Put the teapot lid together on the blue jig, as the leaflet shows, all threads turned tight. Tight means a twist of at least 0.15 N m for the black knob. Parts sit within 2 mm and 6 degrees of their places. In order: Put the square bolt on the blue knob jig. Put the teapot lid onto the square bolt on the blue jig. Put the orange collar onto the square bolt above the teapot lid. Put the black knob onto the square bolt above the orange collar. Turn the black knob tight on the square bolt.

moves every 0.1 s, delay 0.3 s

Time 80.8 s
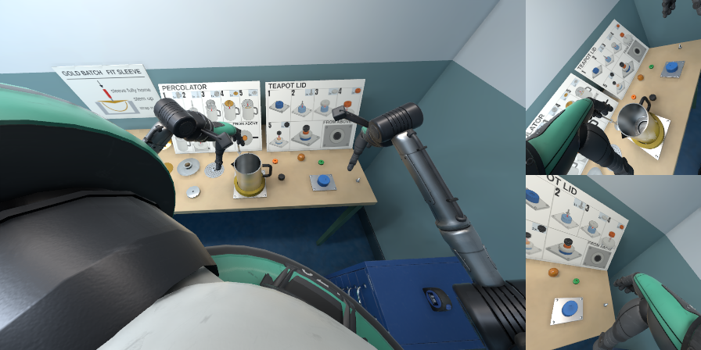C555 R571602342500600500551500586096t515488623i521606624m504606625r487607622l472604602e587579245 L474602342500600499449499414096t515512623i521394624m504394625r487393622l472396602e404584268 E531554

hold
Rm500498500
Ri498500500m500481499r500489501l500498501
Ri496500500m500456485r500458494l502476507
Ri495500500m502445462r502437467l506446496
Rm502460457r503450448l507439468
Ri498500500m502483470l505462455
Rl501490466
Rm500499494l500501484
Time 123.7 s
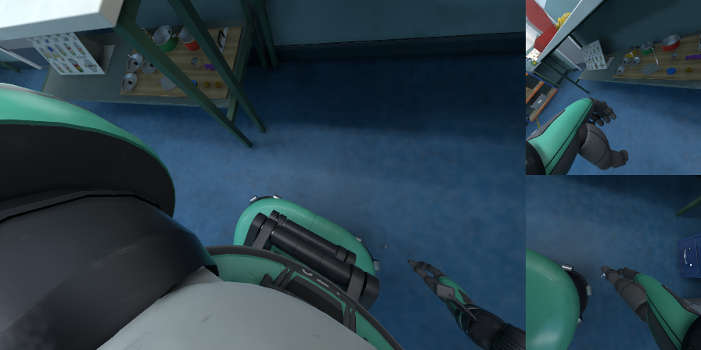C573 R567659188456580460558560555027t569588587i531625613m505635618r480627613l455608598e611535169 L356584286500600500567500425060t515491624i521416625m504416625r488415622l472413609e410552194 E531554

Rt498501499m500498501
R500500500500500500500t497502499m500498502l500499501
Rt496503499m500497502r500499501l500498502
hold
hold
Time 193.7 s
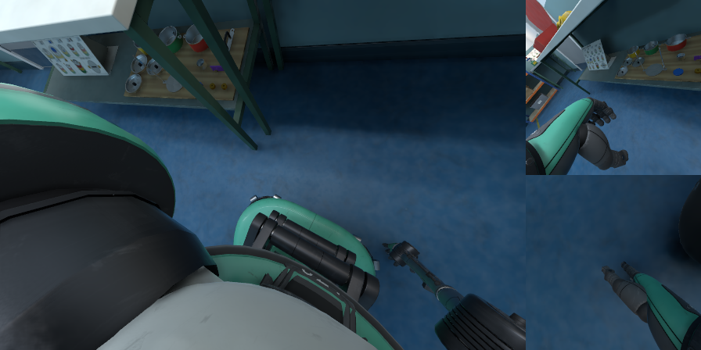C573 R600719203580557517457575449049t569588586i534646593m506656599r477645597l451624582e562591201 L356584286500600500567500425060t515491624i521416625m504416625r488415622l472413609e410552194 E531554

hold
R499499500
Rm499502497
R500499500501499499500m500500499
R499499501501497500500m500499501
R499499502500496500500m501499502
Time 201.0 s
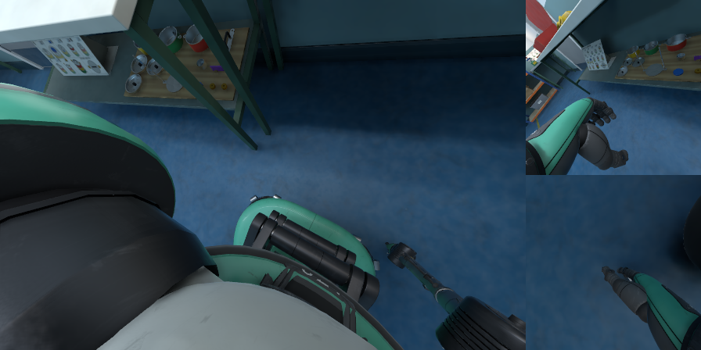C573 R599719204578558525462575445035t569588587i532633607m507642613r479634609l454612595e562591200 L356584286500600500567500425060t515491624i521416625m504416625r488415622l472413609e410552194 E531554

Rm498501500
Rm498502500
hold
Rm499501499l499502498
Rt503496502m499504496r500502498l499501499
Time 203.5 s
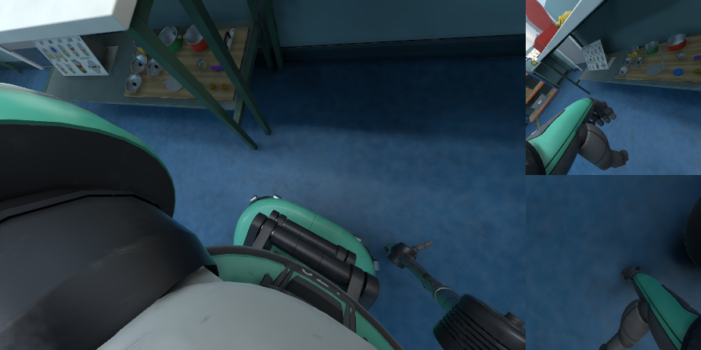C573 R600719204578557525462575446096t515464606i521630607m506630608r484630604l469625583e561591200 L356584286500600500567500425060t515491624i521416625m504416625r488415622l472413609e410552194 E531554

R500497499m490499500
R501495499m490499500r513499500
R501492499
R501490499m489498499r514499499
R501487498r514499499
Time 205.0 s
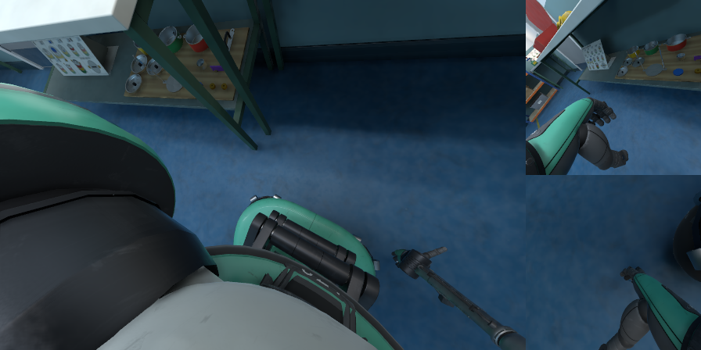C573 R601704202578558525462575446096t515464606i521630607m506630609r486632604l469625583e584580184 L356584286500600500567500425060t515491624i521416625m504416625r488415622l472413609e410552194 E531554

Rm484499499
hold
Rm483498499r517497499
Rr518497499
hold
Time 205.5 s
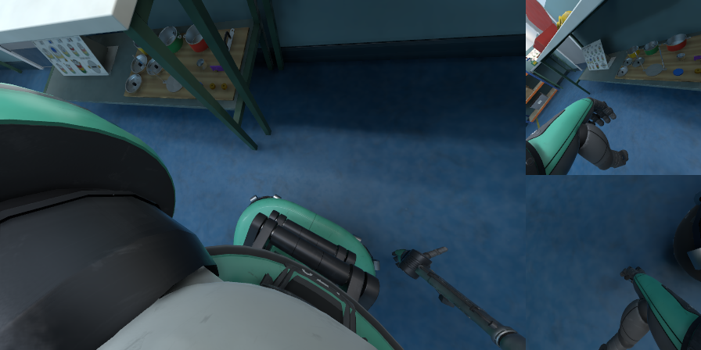C573 R601704202578557525462575446096t515464606i521630607m506631608r486631605l469625583e584580184 L356584286500600500567500425060t515491624i521416625m504416625r488415622l472413609e410552194 E531554

Rm482498499
Rm482497499
Rr519498499
R499501500m481497500
R499504500
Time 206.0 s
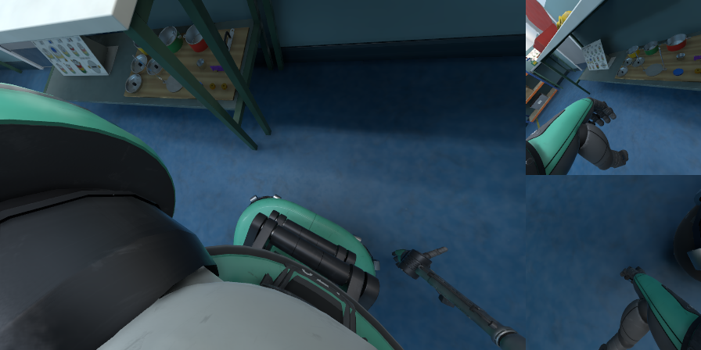C573 R601704202578557525462575446096t515464606i521630607m506631608r486630605l469625583e584580184 L356584286500600500567500425060t515491624i521416625m504416625r488415622l472413609e410552194 E531554

R499508501m480497500r520497499
R500512502
R499514502m479496499r521497498
R499515502
R499513502
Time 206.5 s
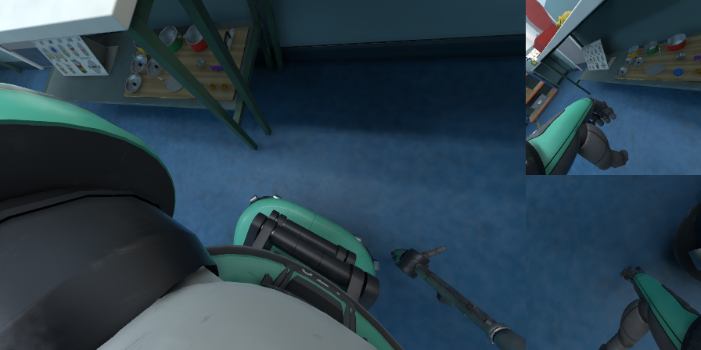C573 R601706202578557525462575446096t515464606i521630607m506631608r486631605l469625583e582582185 L356584286500600500567500425060t515491624i521416625m504416625r488415622l472413609e410552194 E531554

R499510502m478495499r522499497
R499506501m478495500
Rm478494500
Rm477494500r523499497
hold
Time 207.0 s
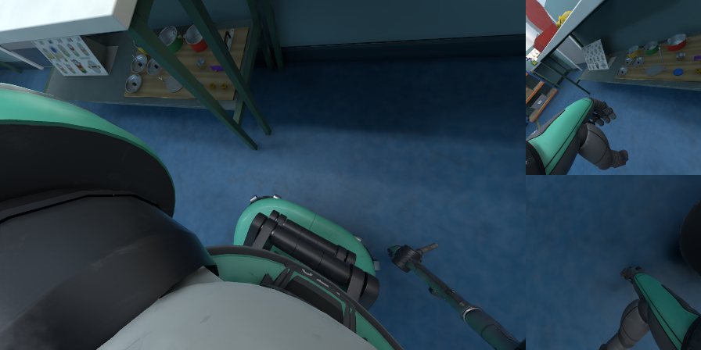C573 R600714204578557525462575446096t515464606i521630607m506631607r486630605l469625583e573587192 L356584286500600500567500425060t515491624i521416625m504416625r488415622l472413609e410552194 E531554

hold
hold
hold
hold
hold
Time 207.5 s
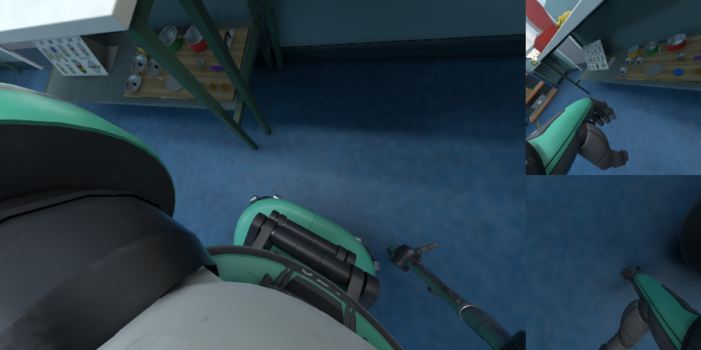C573 R600714204578557525462575446096t515464606i521630607m506631608r486630605l469625583e573587192 L356584286500600500567500425060t515491624i521416625m504416625r488415622l472413609e410552194 E531554

hold
Rm492502498r508496501
Rm501504498r499497502
Rm504504498r497497502
Rm504504498r496498502
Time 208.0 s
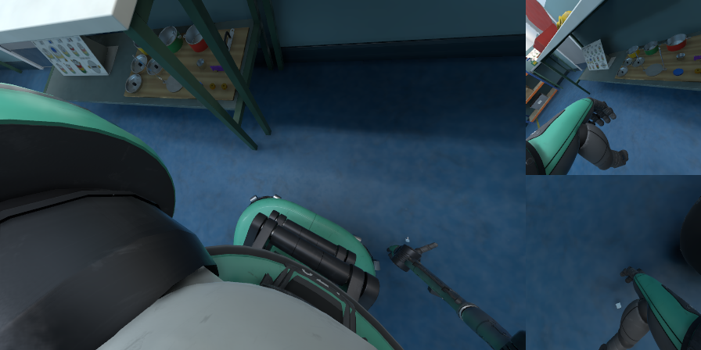C573 R600714204578557525462575446096t515464606i521630607m500626610r491634602l469625583e573587191 L356584286500600500567500425060t515491624i521416625m504416625r488415622l472413609e410552194 E531554

Rm503502499
hold
R500499500
R501494499503500501500r501500500
R502487498505500503500
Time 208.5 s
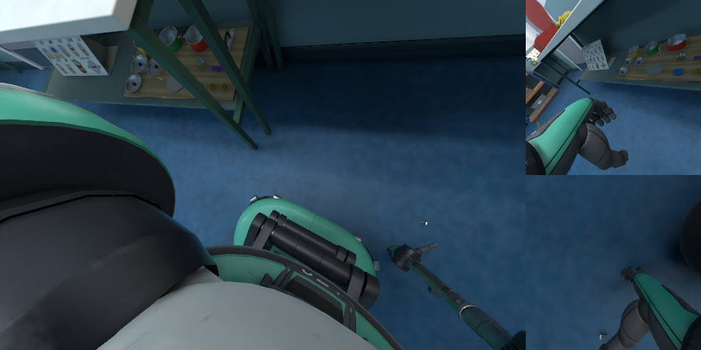C573 R600714204578557525462575446096t515464606i521630607m504630608r487631604l469625583e573587191 L356584286500600500567500425060t515491624i521416625m504416625r488415622l472413609e410552194 E531554

R504476496507500504500m499500500
R504466495508500504500
R505461495509500505500
R505461495509499505500
R506462495509499504500
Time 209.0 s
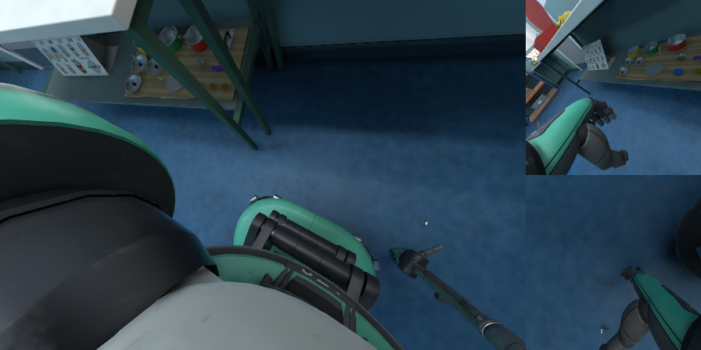C573 R601706202576559529459577452096t515464606i521630607m504631608r487631604l469625583e586578180 L356584286500600500567500425060t515491624i521416625m504416625r488415622l472413609e410552194 E531554

R505463495509500504500
R504470496508500504500
R503479497507499504500
R502489499505499502500
hold
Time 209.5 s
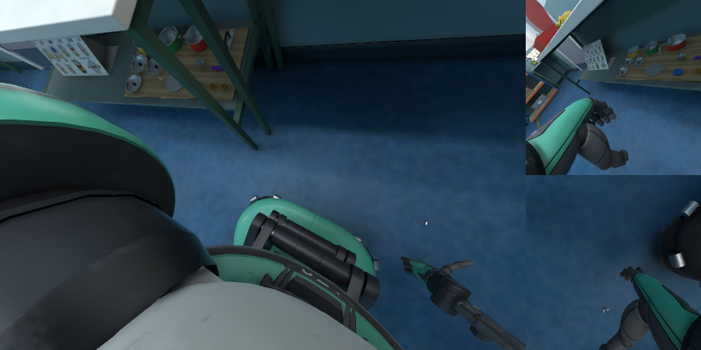C573 R603687201571560538452580463096t515464606i521630607m504631608r487631604l469625583e598562170 L356584286500600500567500425060t515491624i521416625m504416625r488415622l472413609e410552194 E531554

hold
hold
B504494500
B511482500
B519469500
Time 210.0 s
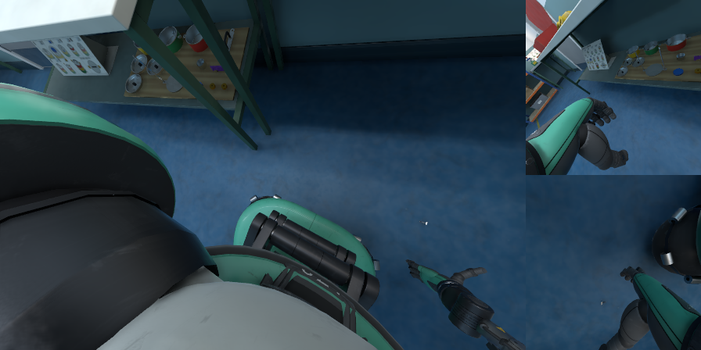C573 R604682200568560543449580468096t515464606i521630607m504631608r487631604l469625583e601556167 L356584286500600500567500425060t515491624i521416625m504416625r488415622l472413609e410552194 E531554

B525459500
B528454500
B528454500
B525459500
B520467500
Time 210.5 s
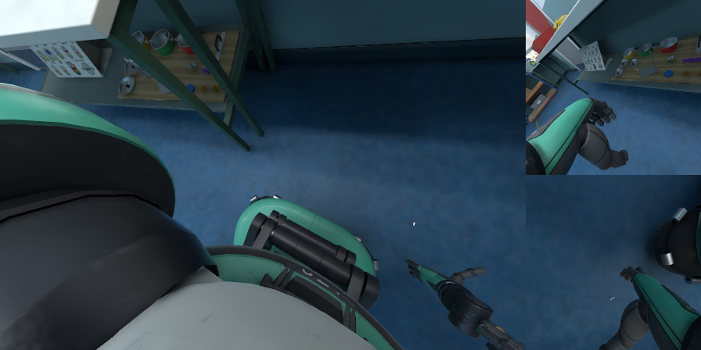C573 R604682200568559543450580468096t515464606i521630607m504631608r487631604l469625583e601556167 L356584286500600500567500425060t515491624i521416625m504416625r488415622l472413609e410552194 E531554

R499498500 B513479500
hold
hold
hold
hold
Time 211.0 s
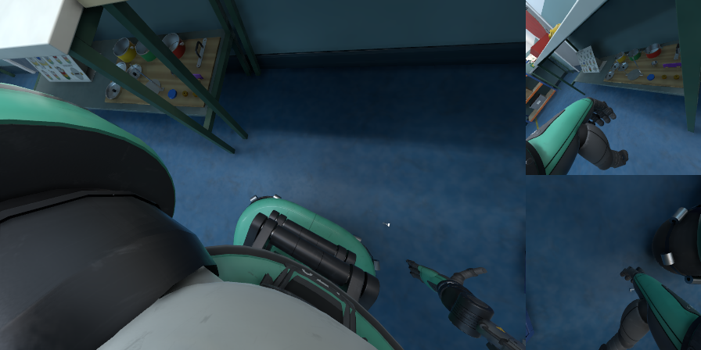C573 R603682200568560543449580468096t515464606i521630607m504631608r487631604l469625583e600555167 L356583286500600500567500425060t515491624i521416625m504416625r488415622l472413609e409552194 E531554

hold
hold
hold
hold
hold
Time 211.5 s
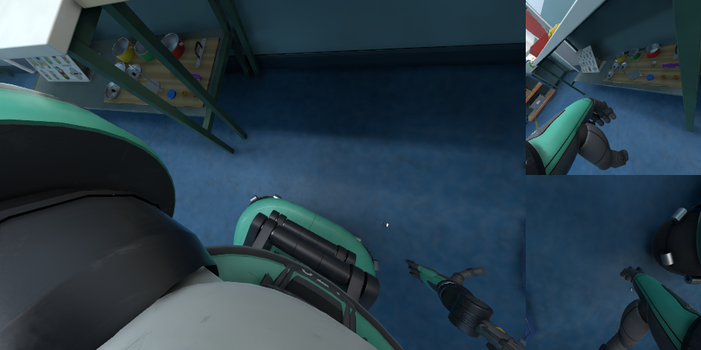C573 R603682200568560543450580468096t515464606i521630607m504631608r487631604l469625583e601556167 L356584286500600500567500425060t515491624i521416625m504416625r488415622l472413609e410552194 E531554

B499498502
B497491509
B493480520
B490468531
B488460538
B487458542
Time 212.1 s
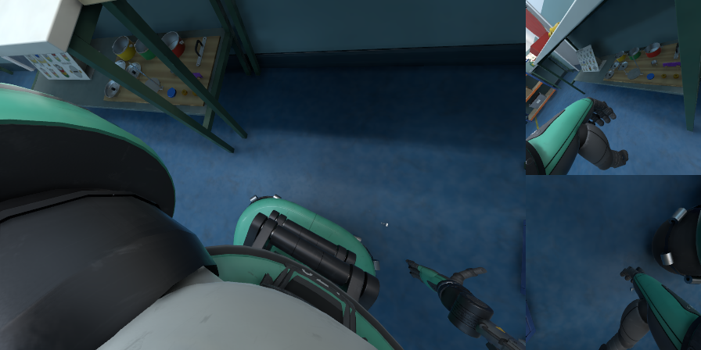C573 R604681200568559543450580468096t515464606i521630607m504631608r487631604l469625583e602556166 L356584286500600500567499425060t515491624i521416625m504416625r488415622l472413609e410552193 E531554

B487460541
B489466534
B492475524
B496487512
hold
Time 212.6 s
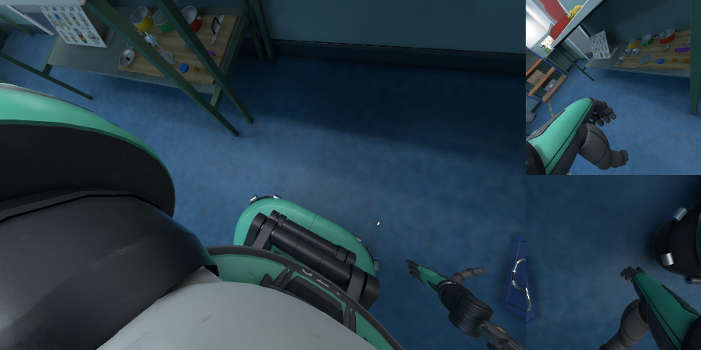C573 R603682200568559543450580468096t515464606i521630607m504631608r487631604l469625583e601556167 L356584286500600500567500425060t515491624i521416625m504416625r488415622l472413609e410552194 E531554

hold
hold
hold
hold
hold
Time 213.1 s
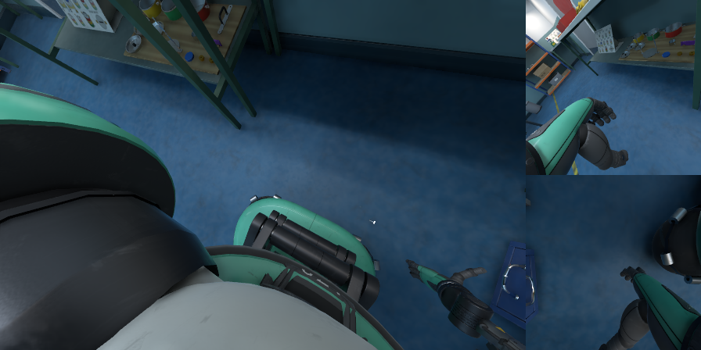C573 R604681200568560543450580468096t515464606i521630607m504631608r487631604l469625583e601556166 L356584286500600500567500425060t515491624i521416625m504416625r488415622l472413609e410552194 E531554

hold
Rt508506505i501502499m500501500
Rt538532513i505507496m500508500r499502500l499500500
Rt558569505i510512491m501517497r496507498l495500500
Rt549598483i510513489m502521492r492513493l491500499
Rt521588469i508508492m502516491r492512491l488500499
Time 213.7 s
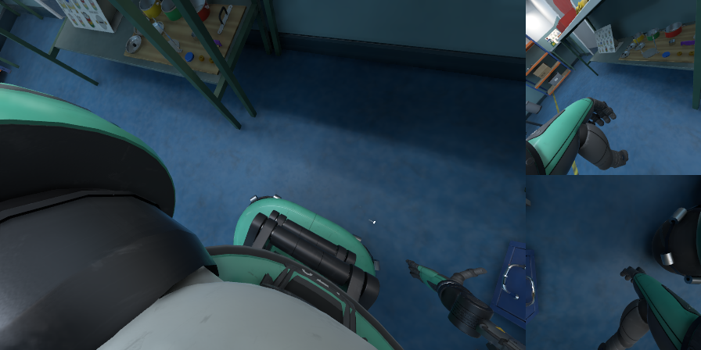C573 R604682200568560543450580468096t521467609i522631606m504632608r487631604l469625583e601556167 L356584286500600500567500425060t515491624i521416625m504416625r488415622l472413609e410552194 E531554

Rt496557474i504504495r494506495l488499499
Rt489526488m500503497r497504496l491499499
Rt493511495
Rt495504499
Lt508496501i501492500m500497500
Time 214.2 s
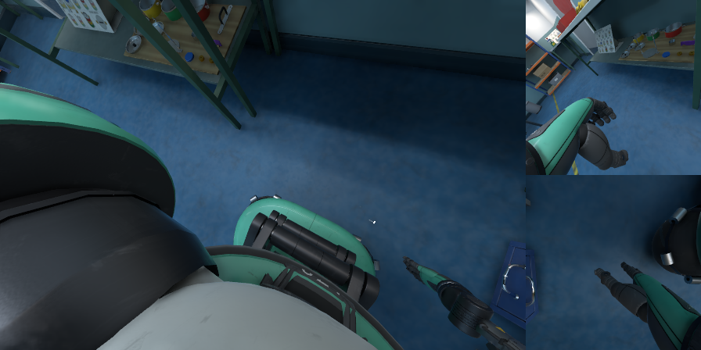C573 R604681200568560543450580468056t575581589i534646593m506657598r477646595l454624582e601556167 L356584286500600500567500425060t515491624i521416625m504416625r488415622l472413609e410552194 E531554

Rt499501500 Lt531480499i504471494m500484501r499491500l499498500
Lt550455485i509454482m500459497r496474497l494488496
Lt544435467i511455475m501441481r493456488l487477488
Lt520440464i508472480m502449473r492453478l482471479
Lt502463475i505484484m501473480r493466476l485476478
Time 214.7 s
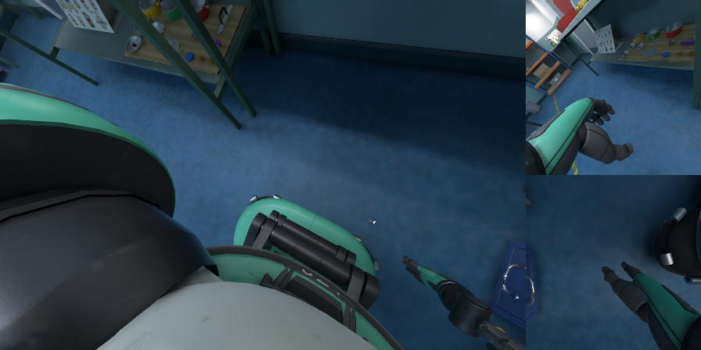C573 R604682200568560543450580468049t569588587i534646593m506657597r477648593l451624582e601556167 L356584286500600500567500425065t548472623i525387619m504396627r486404622l470409608e410552194 E531554

Lt499489491i502492491m501488488r496483483
Lt497497499i501495494l497495493
Lt499498499i500502503m500502503r500498497l499500499
R501500499500502500500 L503502500500500499500r500502502l500503503
R502500499500504500500 L506505501499500498500
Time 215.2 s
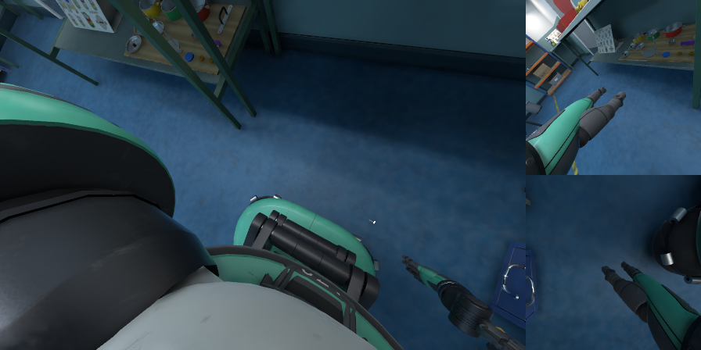C573 R604681200568560543450580468049t569588587i534646593m506657597r477648593l451624582e601556167 L356584286500600500567500425050t570415588i534355594m506344600r477355598l451377584e410552194 E531554

R505501498500507500500 L512510501498499497500i500502502m500502502l501504505
R507502496500511500500 L517515502497499496500r500499499l501505506
R508503495500514500500 L522519502496499494500i500502502m500502502r500499498
R508503494500516500500 L526522503496499493500i499504504m500504504r500499499l501503503
R508503493500518500500 L528523503496499493500i499504504m500505505l501502502
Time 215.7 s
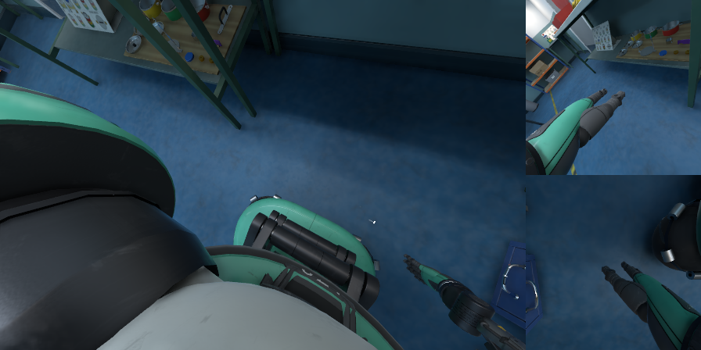C573 R605682199571559537447580473049t569588587i534646593m506657597r477648593l451624582e601556167 L360587286504600498567496426044t569412587i534358599m506348604r478360603l452381588e411553194 E531554

R506503492500518500500 L528523502496498493500i499505504m500505504r500499499l501503502
R505503492500517500500 L529522502495498493500i499505505m500505504l501503502
R505503493500517500500 L529522502495499492500i499506505m500506505l501504503
R503503493500518500500 L529521502496499492500i499506505m500507506l502506505
R502503493500518500500 L529521501496499493500i499505504m500508506l502507505
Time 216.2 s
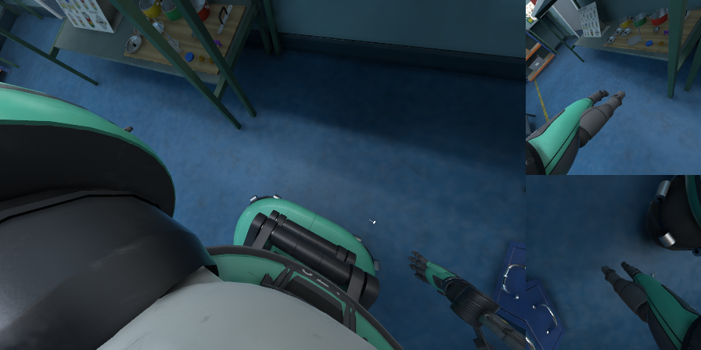C573 R609684194579559513441580490049t569588587i534646593m506657597r477648593l451624582e600558167 L375600287516598490568482429038t569412587i533364604m506355610r478360603l453387593e413556195 E531554

R501503493500518500500 L529520501495499493500i499509506m500509506l502508505
R500504493500517501500 L529520501495499493500i499509506m500511506r500496495l502508504e499504503
R499503493500517500500 L529519501496499492500i499510505m500512506l502509504e490493501
R499503494500518500500 L529518500496498492500i499510504m500512506r500495494l502509504e483486502
R497503494500518500500 L529518500496498493500i499510504m500513505r499495494l502509503e481485503
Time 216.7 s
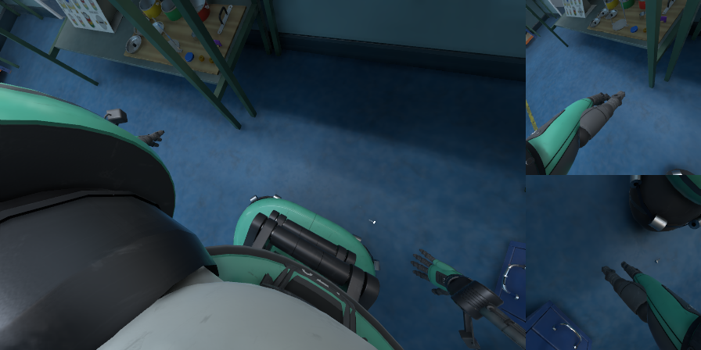C573 R611686190579559486442580510049t569588587i534646593m506657597r477648593l451624582e599560168 L392611288530594482566466433026t569412587i531375613m506367619r478360603l456397600e414560197 E531554

R496504495500517500500 L529518500496499493500i498512504m500513504r499495494l502509503e480486505
R494504494500517500500 L529518500496499493500i498512504m500512503r499497495l502509502e478487510
R494503495500518500500 L529517500495498492500i498512503m500513503r500498497l503509501e477488511
R493503495500518500500 L529516499495498492500i499512502m500513502l503509501e485497512
R492504496500517500500 L529516499496498493500i499511501m500513501l503509501e496508511
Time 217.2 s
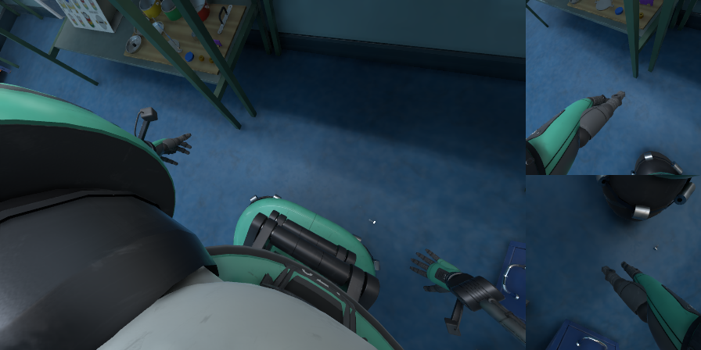C573 R609688185570559461448580529049t569588587i534646593m506657597r477648593l451624582e597562168 L408621287543587476562452438007t569412587i529392620m505387628r477354596l460411606e406555198 E531554

R492504497500517500500 L529516500496499493500i499511501m500513500l502510500
R491504497500517501500 L529515500496499492500i498512500m500513500l502509499
R490503498500517501500 L529514499496499492500i498511500m500513499l502509499
R489503498500518500500 L529514498496498493500i498511499m500513499l503509498
R489504499500518500500 L529514498496498493500i499511498m500512498l503509498
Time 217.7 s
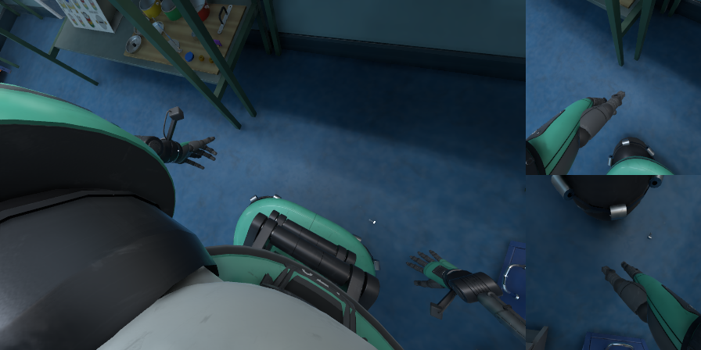C573 R604690182554559440461581544049t569588587i534646593m506657597r477648593l451624582e595565168 L425630286555578470556439444000t569412587i527411623m505408630r477355597l464427607e400555204 E531554

R488504500500517500500 L529514499495499493500i499510498m500512497l502509498
R488504501500517500500 L529513499495499493500i499510497m500511497l502509497
R487504501500518500500 L529512499496498493500i499510497m500511496l502508497
R487504501500518500500 L529512498496498493500i499510496m500508497
R487504502500517500500 L528511498496499493500t499500500i500501500m500501500r500499498l500501500
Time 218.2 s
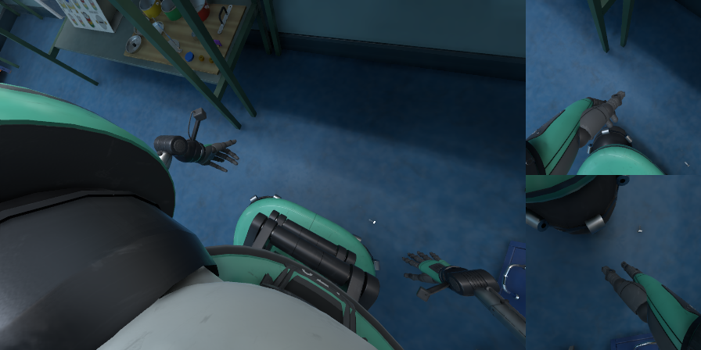C573 R597692181531559426477580555049t569588587i534646593m506657597r477648593l451624582e593568169 L441638285566567465548427452000t569412587i524429621m505429627r477354597l468441604e403563209 E531554

R486504504500517500500 L528511498496499493500t499499500i499503499m500504499r500501501l501502499
R485504506501517501500 L528511498496498493500t498499500i499505498m500506498r500503504l501503499
R484505508502518501500 L528510498496498492500i499507497m500507497r500503503e502508511
R485505509502518501500 L528510498496499492500t499500500i499505498m500505498r500503503l501503498e497506514
R485505510502517501500e496505503 L527510498495499493500t499499499i500503499r501505505e503508511
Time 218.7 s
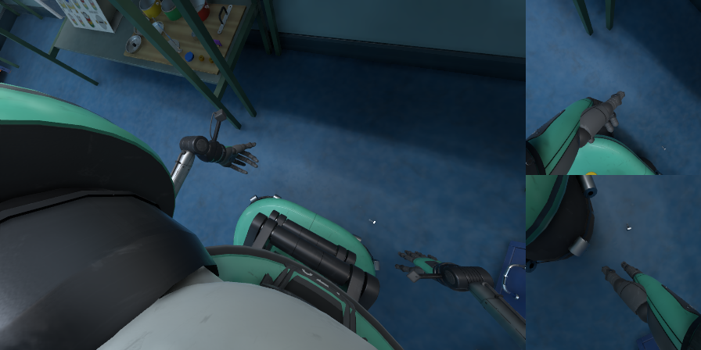C573 R589694182505559420496580559049t569588587i534646593m506657597r477648593l451624582e589571169 L457644284575554463539418459000t568412587i523438618m505439624r478357600l470448601e408571213 E531554

R484506511502517501500 L527509498495498493500t498498499r501507506l500501499e510511508
R485506512503517502500 L527509497496498493500t497498499r501507506
R485505513503517502500 L526509497496499493500t497498499r501508506
R486504513503517501500 L526508498496499493500r501509506e508509509
R486505514503517501500 L527507498496498493500t497498499r501509506e502507512
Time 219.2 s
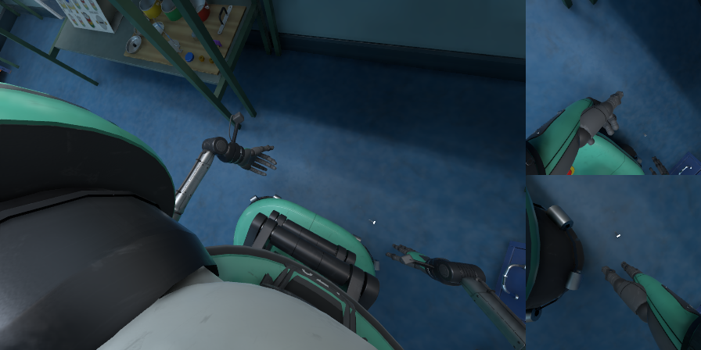C573 R579698188477562425515578560049t569588587i534646593m506657597r477648593l451624582e586574170 L473649283583540461528409468000t566410586i522445615m505445621r479365607l471451599e410576219 E531554

R487505515503518501500 L526507498496498493500r501510506e504507511
R487505515502518502500 L525507498496498493500r501510505
R488504515502517502500 L525507498496499493500t499499499r501510504e509508509
R489504516503517501500 L525507497496499493500r501510504e505507513
R490504516503517501500 L525506497495498493500r501511504e506507512
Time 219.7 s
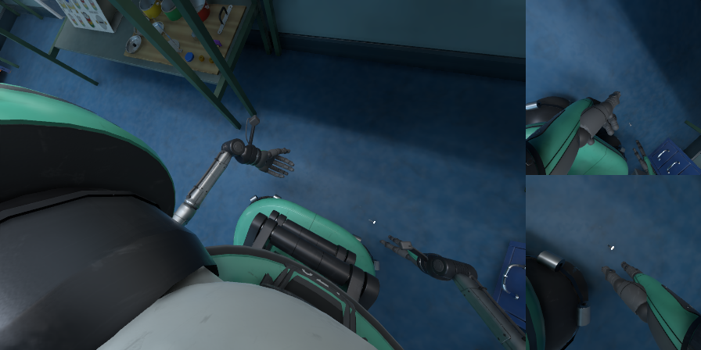C573 R571701196453565440532576557049t569588587i534646593m506657597r477648593l451624582e582577170 L488653281589525461516404476000t561407584i522445615m505445621r480379617l471451599e415581224 E531554

R490504516503517501500 L525506497495498493500t499500500r502511504e508507511
R490504516503517501500 L524506498496499493500r501510503e507507513
R491504517503517501500 L523505498496499493500r501510502e509506512
R492504517502518501500 L523505498496498493500r501509501e510506511
R493504516502518502500 L524505498496498493500r501509501e509506512
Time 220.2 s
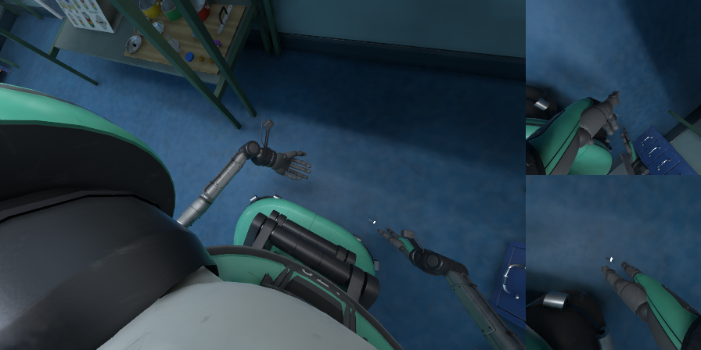C573 R564703206435566462548574547049t569588587i534646593m506657597r477648593l451624582e577580170 L502656280592509462503401485000t560406584i522445615m505445621r482396623l471451599e419585230 E531554

R494503516503517502500 L523505497495498493500r501509500e511507511
R494503516503517501500 L522505497495498493500r501509500e513506511
R495503515503517501500 L522504497496499493500r501509500e512505512
R496503515503517501500 L521504498496499494500r501509500e511505514
R496503515502517501500 L521505498496498494500r501509499e512505514
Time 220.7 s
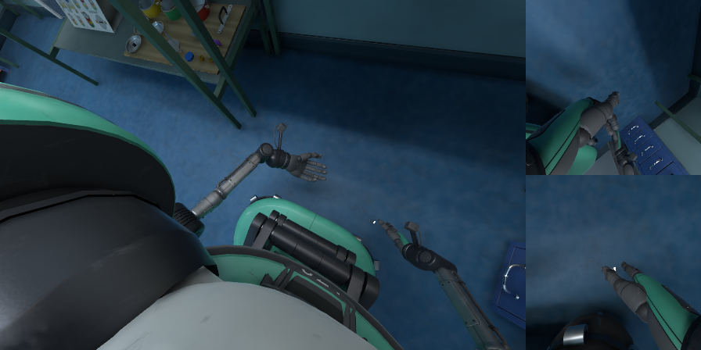C573 R560705216425565488559574533049t569588587i534646593m506657597r477648593l451624582e572583171 L514658278593493465490401494000t560406584i522445615m505445621r484411625l471451599e425589236 E531554

R497503515502518501500 L521504498496498493500r501508499e514504514
R498503515503518501500 L520504497496499493500m500499500r501507499e516504514
R499503514503517501500 L520504497496499493500i500499500r501507499e520504512
R499503512502517502500 L519504498495498493500r501505498l500499501
R499503512503517502500 L520504498495498493500m500499500r501504498
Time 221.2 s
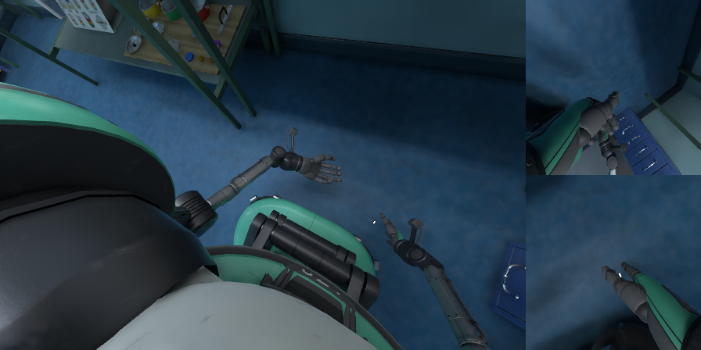C573 R558707227425563520566574514049t569588587i534646593m506657597r477648593l451624582e565586173 L527661277592476469475403502000t560406584i522445615m505445621r486426624l471451599e434592245 E531554

R500503511503517501500 L519504497496499494500i500499500r500504498
R500503510502517501500 L518503497496499494500m500498501r500504499
R501502508502515501500 L515503498496499494500r500504499
R501502506502511500500 L512502498497499495500i500499501r501503499l499499500
R501501504501507500500 L508501498m500499500r500503499e510499510
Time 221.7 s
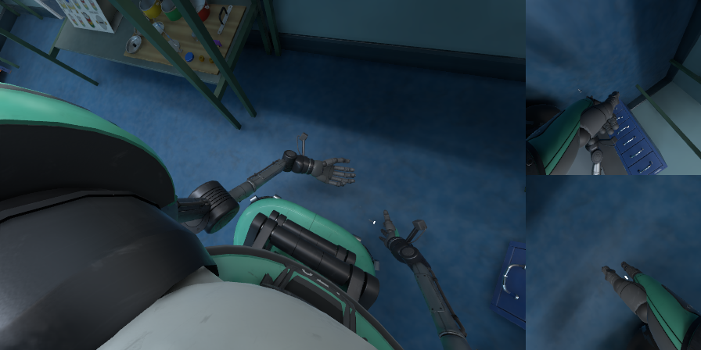C573 R558709233432560543565576498049t569588587i534646593m506657597r477648593l451624582e560588174 L537662276589463473464407508000t560406584i522444615m505443621r487433621l471450600e445593249 E531554

R501501502500505500500 L504501499499500499500i500499501r500502499e503500507
L501501500i500499500m500499500r500502499e502500504
L501500500e501500501
R500499501 Li500499500m500499501r500502499
Ll500499500
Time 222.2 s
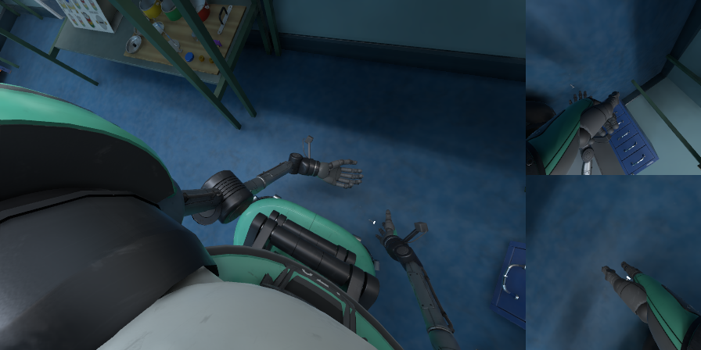C573 R558710236440558555564576489049t569588587i534646593m506657597r477648593l451624582e555589175 L541663275587456476458410512000t560406584i522443616m505441622r487438620l470449600e454592255 E531554

hold
Li500499500m500499500r501501500
Lt501500500
Lt501501500
Lt502501501
hold
Lt502501501
Ll500500501
Lt501501500
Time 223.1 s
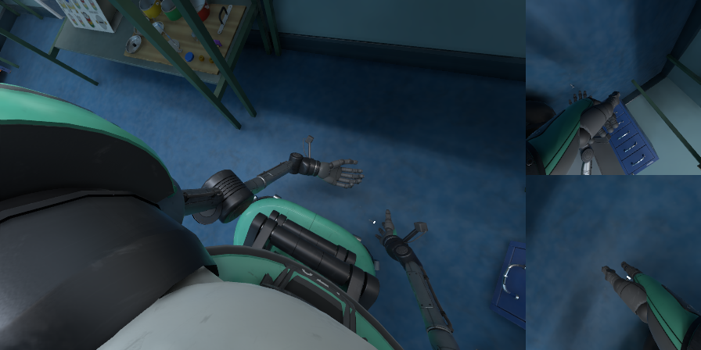C573 R558710236440558555564576489049t569588587i534646593m506657597r477648593l451624582e555589175 L541663275587456476458410512000t563408585i522441616m505440623r488441619l470448601e454592255 E531554

Lt501501500
Lt501501500
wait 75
R500501501i500497504m500497504r501497504l500497503
R500503501i499492510m500491511r501491510l501493508
R500504501i499489512m500487513r502489512l502490511
R500505501m500489510r501490509l502495506
R500506501i500498501m500496503l501496504
R500506501m500499502r500500501l500500499
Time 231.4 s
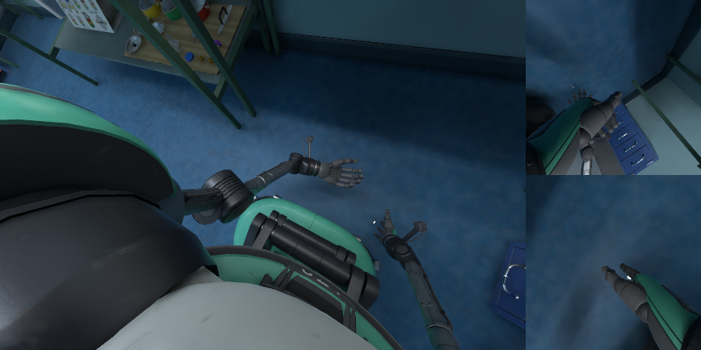C573 R558711237440558555564576489044t569588587i534641600m506651605r478642601l452619587e556589176 L541663275587456476458410512000t564409585i522441616m505440623r488441619l470448601e454592255 E531554

R500506500i499498501r500500501l500498501
R500505500i499497503r500499501
R500504499
R500503500
hold
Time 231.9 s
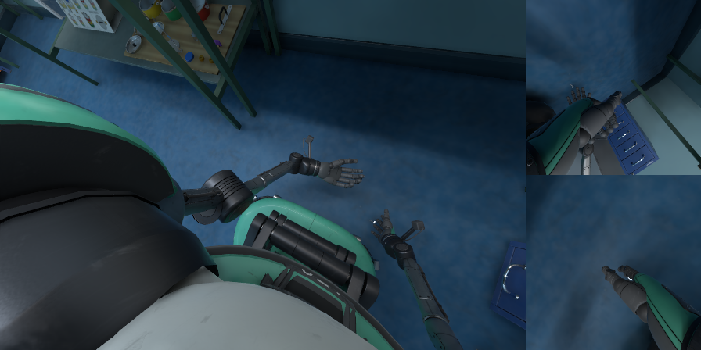C573 R558714237440558555564576489037t569588587i533635605m506644612r479636607l453614592e556590181 L541663275587456476458410512000t564409585i522441616m505440623r488441619l470448601e454592255 E531554

R500501500
hold
hold
hold
hold
